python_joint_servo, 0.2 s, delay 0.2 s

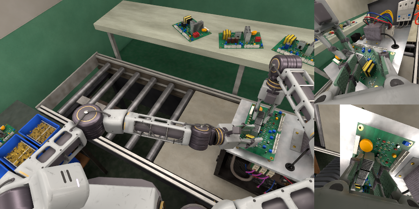R joints 106 77 -103 84 -78 105 34, 498 -552 1201, -24 13 -96, -43 -90 -2, 28. L joints 85 -19 -99 79 31 -27 -118, 398 -493 1206, 25 -89 -38, -96 -27 1, 46. Torso joints 514. Camera -10 -245 1932, 61 15 -78, 8 -99 -12
right.servo_j([1.842, 1.344, -1.802, 1.467, -1.353, 1.831, 0.588])
right.gripper.move(0.028)
left.servo_j([1.477, -0.327, -1.722, 1.378, 0.540, -0.475, -2.055])
left.gripper.move(0.046)
torso.move(0.514)

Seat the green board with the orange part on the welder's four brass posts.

right.servo_j([1.843, 1.339, -1.801, 1.458, -1.346, 1.841, 0.580])
right.gripper.move(0.044)
left.servo_j([1.479, -0.325, -1.719, 1.382, 0.547, -0.478, -2.054])
left.gripper.move(0.049)
